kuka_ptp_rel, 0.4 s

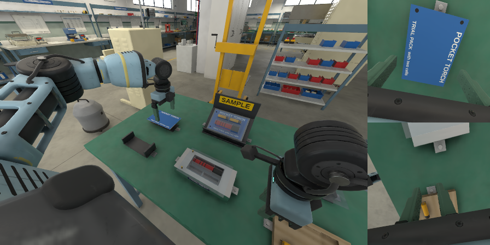R joints 137 26 -99 119 -78 81 0, 398 -68 922, 0 0 -100, 100 1 0, 28. L joints -40 129 67 79 103 -85 -64, 583 390 922, -1 0 -100, 100 1 -1, 110. Torso joints 358. Base. Camera 204 45 1269, 66 41 -63, 53 -85 0

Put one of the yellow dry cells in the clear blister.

R: PTP_REL {A1 0.87, A2 13.96, A3 -2.48, A4 11.22, A5 -2.23, A6 0.03, A7 -2.72}
L: PTP_REL {A1 -0.12, A2 0.04, A3 -0.03, A4 -0.14, A5 0.02, A6 0.07, A7 -0.10}
